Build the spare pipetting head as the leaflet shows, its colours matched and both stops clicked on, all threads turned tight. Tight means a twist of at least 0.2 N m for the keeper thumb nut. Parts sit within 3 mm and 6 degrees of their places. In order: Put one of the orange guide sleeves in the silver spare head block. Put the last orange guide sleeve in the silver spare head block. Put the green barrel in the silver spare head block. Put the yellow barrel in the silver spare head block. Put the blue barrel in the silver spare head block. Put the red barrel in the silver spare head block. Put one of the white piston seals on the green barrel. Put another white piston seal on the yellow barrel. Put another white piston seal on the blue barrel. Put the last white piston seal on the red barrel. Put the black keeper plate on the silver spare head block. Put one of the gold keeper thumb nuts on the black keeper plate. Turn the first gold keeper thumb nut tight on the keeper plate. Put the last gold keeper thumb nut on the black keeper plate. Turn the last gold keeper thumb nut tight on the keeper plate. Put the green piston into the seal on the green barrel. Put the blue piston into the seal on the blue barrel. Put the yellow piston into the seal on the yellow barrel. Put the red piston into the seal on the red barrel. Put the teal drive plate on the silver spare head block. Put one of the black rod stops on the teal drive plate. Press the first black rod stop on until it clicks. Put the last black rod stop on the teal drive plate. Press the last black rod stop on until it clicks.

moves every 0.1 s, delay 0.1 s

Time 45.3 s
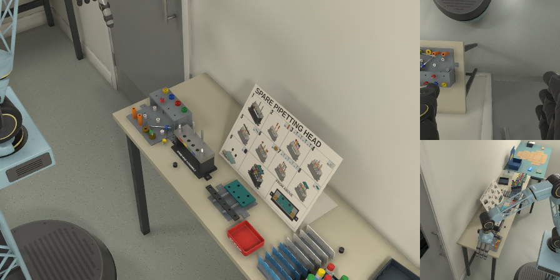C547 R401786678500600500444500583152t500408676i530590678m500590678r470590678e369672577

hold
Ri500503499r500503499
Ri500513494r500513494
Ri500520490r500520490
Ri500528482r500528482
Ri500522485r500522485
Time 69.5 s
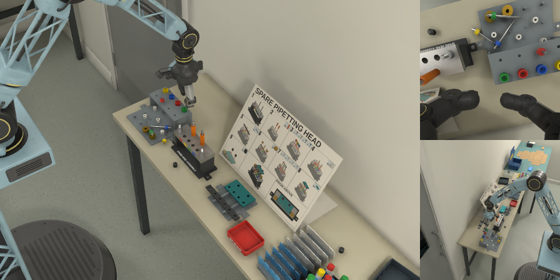C547 R480839619500600500474500597028t500473658i530623659m500525660r470625657e410690574

R495531517500517500500
R496540514
R498538508
R499526503
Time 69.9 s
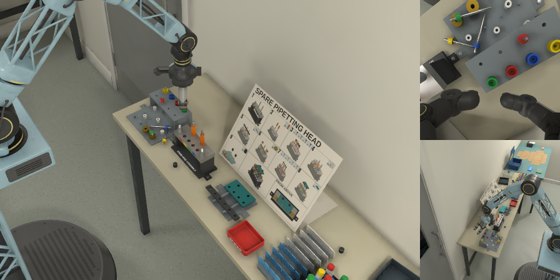C547 R478851626499600500500500600028t500473658i530623658m500525660r470625657e413696584

R499512500
hold
R500501500
hold
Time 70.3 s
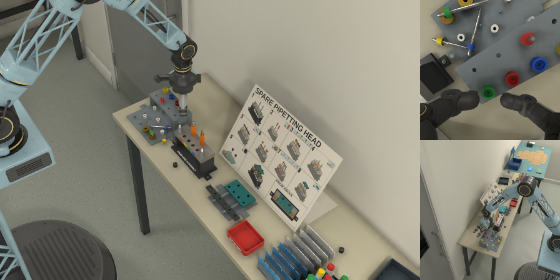C547 R478858627500600500500500600028t500473658i530623658m500525660r470625657e416700587

hold
R501504499
R501509498
R501512498
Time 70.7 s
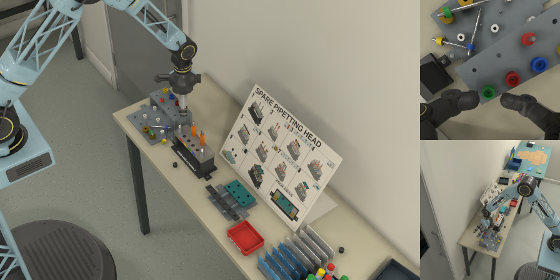C547 R478858627500600500500500600028t500473658i530623658m500525660r470625657e417700587

R500510499
R500505500
R500502500
hold
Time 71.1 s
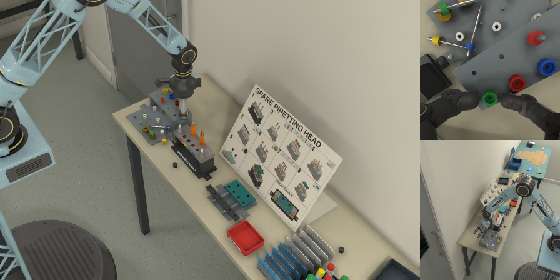C547 R478862626500600500500500600028t500473658i530623658m500525660r470625657e419702588

hold
Rt500503500m500497500
Rt500505500m500495500
hold
Rm500496500
Rt500503500m500496500
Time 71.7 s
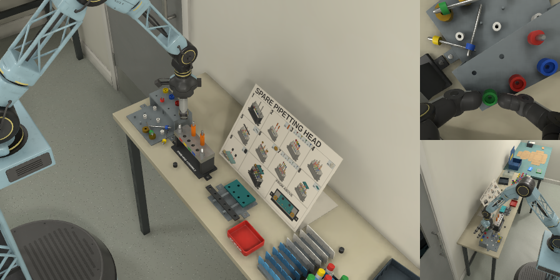C547 R478862626500600500500500600020t500477657i530623658m500521660r470625657e419702588

Rt500500499i500501499m500496498
Rt500507496i500498502m500487493r500497503
Rt500512493i500494505m500478487r500493506
R500498500t500514492i500491507m500477486r500491507
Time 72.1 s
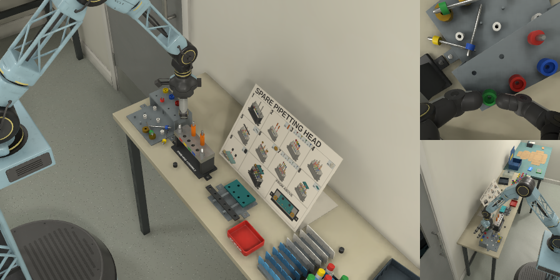C547 R478862626500600500500500600016t500478657i530622660m500517658r470623658e419702588

R500494500t500515493i500491507m500476487r500490508
R500487500t500515493i500494505r500493505
R500479500t500516492i500497502m500476486r500496503
R500471500m500475485
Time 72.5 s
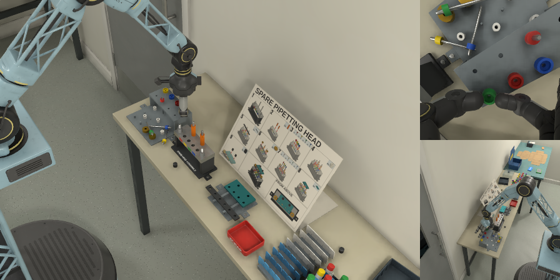C547 R478859626500600500500500600014t500479657i530610669m500516659r470609669e418701587

R500465500
R500461500i500497502
R500457500
R500453499499500500500
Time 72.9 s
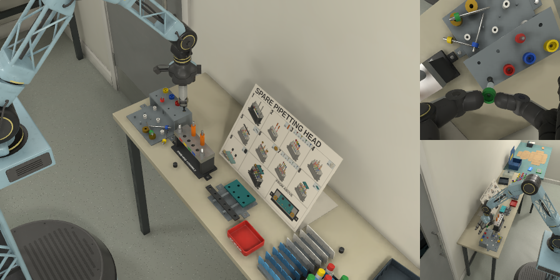C547 R478845626500600500500500600014t500479658i530608670m500516660r470609670e411694583

R501449496
R502452487500502500500
R506462475500507500500
R508475464500512501500
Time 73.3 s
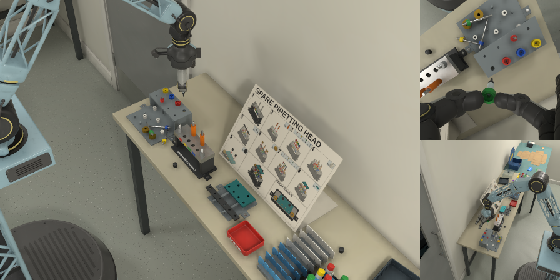C547 R479826623501600500501500600014t500479658i530606672m500516660r470609670e402686577

R510486458500516501500
R511493452500518500500
R511498447500519500500
R511501446499518500500
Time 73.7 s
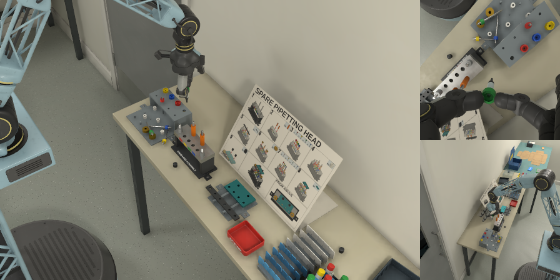C547 R482820605500600500523500597014t500479658i530606672m500516660r470609670e398682570

R511503447499518501500
R510510451499518501500
R509519457500516500500
R507530467500511500500
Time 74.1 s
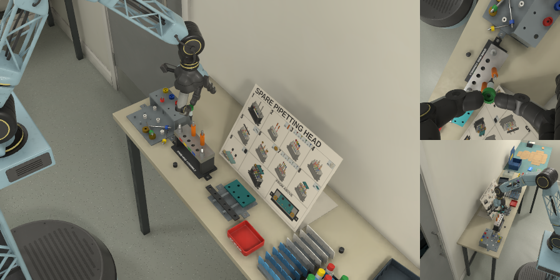C547 R486823585499600500547501588014t500479658i530606672m500516660r470609670e398681564

R505539479500506500500
R503539489
R501531495
R500518498
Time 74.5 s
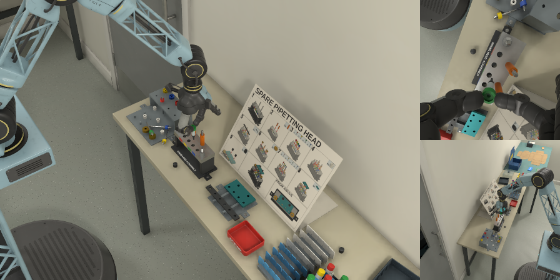C547 R488837577499600500554501584014t500479658i530606672m500516660r470609670e407686563

hold
hold
hold
hold
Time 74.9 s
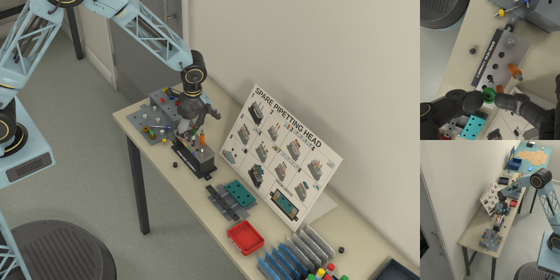C547 R488840577499600500554501584014t500479658i530606672m500516660r470609670e410687564

R500501501497500500500
R499502502495500501500
R499502503493500502500
R500502503494500502500
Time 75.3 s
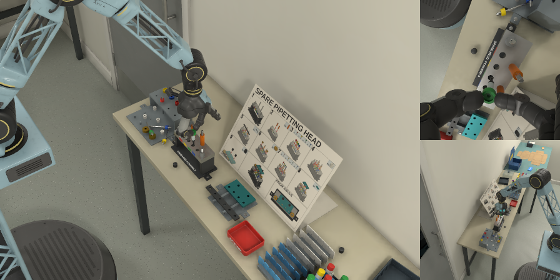C547 R488841577498600496554505584014t500479658i530606672m500516660r470609670e410688566

R500504501496500501500
R499507500
R499510500
R500512501
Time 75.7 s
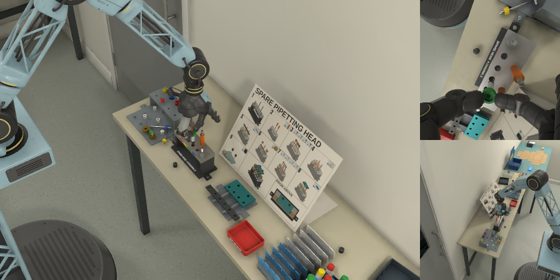C547 R488843577497600491554509584014t500479658i530606672m500516660r470609670e411690570

R500518501
R500522500e512511509
R500524499e513512509
R500521500e511511506
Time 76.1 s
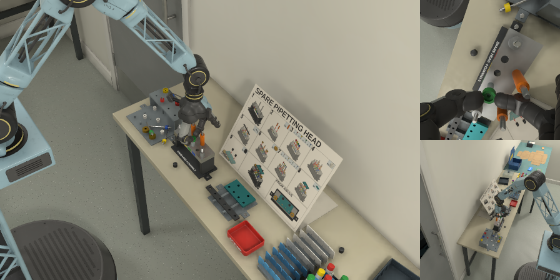C547 R488850578497600491554510584014t500479658i530606672m500516660r470609670e415693572

R500515499
R500510500
hold
hold
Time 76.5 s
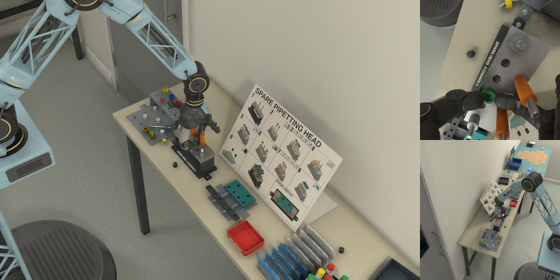C547 R488856578497600491554510584014t500479658i530606672m500516660r470609670e418696574

hold
Rt500512493m500482489r500499500
Rt500504498m500493497r500499500
Rt500499500m500500501r500501500
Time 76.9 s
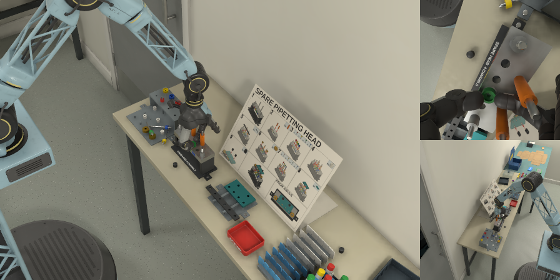C547 R488856578497600491554509584014t500479658i530606672m500516660r470607671e418697574

Rm500501500r500500501
Rt500499500r500498502
Rt500498500m500502500r500499501
Rt500496500m500504500r500501500
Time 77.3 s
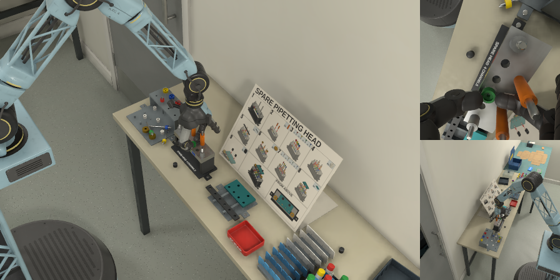C547 R488856578497600491554509584016t500478658i530606672m500517660r470607671e418697574

Rt500492501i500506496m500508500r500507495
Rt500494500i500510493r500512491
Rt500498500i500513490m500504500r500509493
Ri500512491r500506495
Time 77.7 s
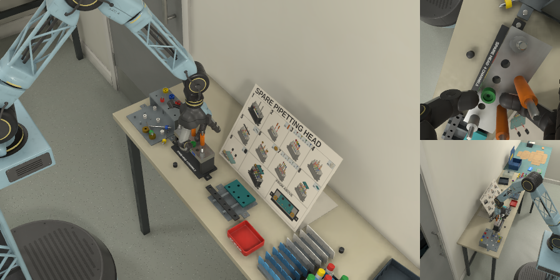C547 R488856578497600491554509584029t500472658i530612667m500524660r470613667e418697574

Rr500505496
R500499500i500507494r500506495
R500491500r500506495
R500481500r500505496
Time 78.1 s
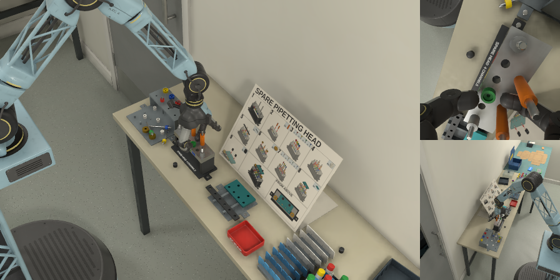C547 R488856578497600491554509584028t500473658i530623659m500524660r470615665e418697574

R500466500r500505496
R499457502
R495459514r500505496
R489468528501500500500r500505495
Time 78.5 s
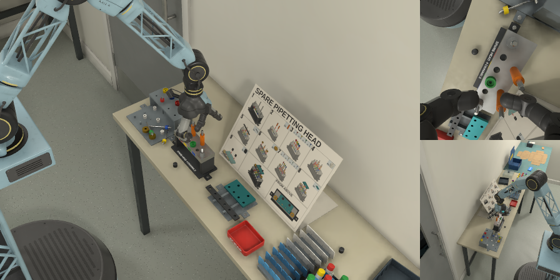C547 R487842578497600491554509584028t500473658i530624657m500524660r470620662e412691572

R483483542
R480493549501501500500r500505496
R478500552502501500500
R479501553
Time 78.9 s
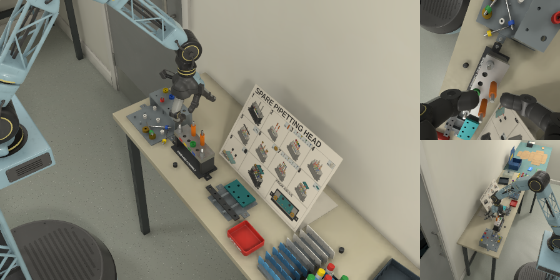C547 R481836595498600492554508584028t500473658i530624657m500524660r470621661e404686575

R479500552502501499500
R479500553502501499500
R479500553503501500500
R479500552
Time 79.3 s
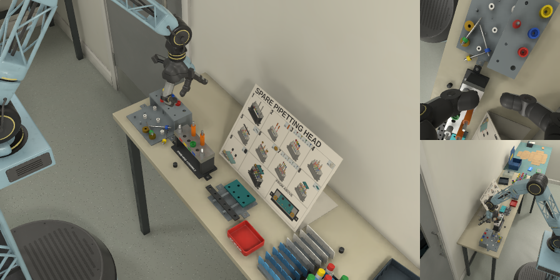C547 R473836616499600495556505583028t500473658i530624657m500524660r470623658e399686583

R479500552502501500500
R478500552502501499500
R478500552503501499500
R480503549
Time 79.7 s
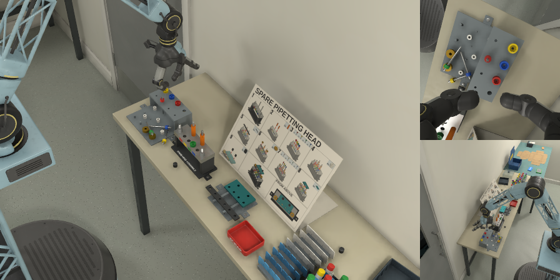C547 R465836637500600497557503582028t500473658i530624657m500524660r470623658e396687591

R484515542502500500500
R488530531
R493543516501500500500
R498545505
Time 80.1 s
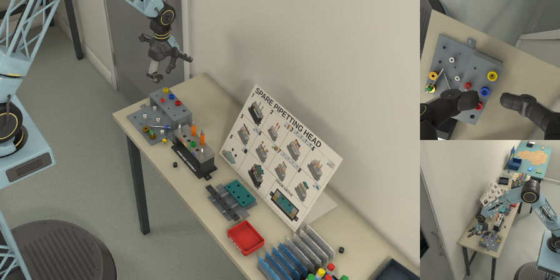C547 R459844653500600499557501582028t500473658i530624657m500524660r470624658e396692600

R500537500
R500526499
R500513499
hold
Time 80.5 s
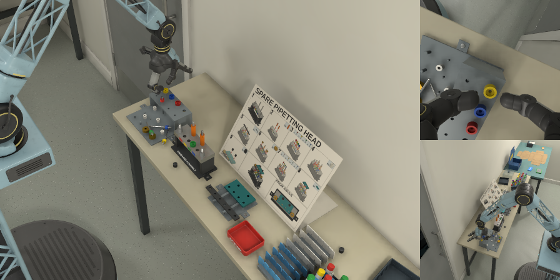C547 R459857653500600499557501582028t500473658i530624657m500524660r470623658e402699606

hold
hold
R500500500
R501502500
R502507500
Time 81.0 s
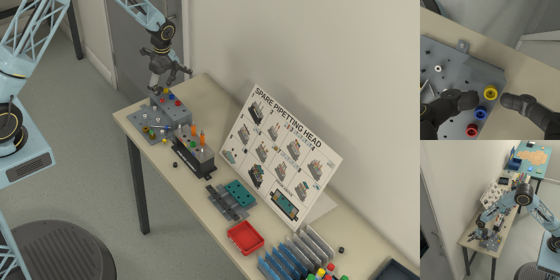C547 R459858653500600499557501582028t500473658i530624657m500524660r470623658e402700606

R502511500
R501511500
R500507500
hold
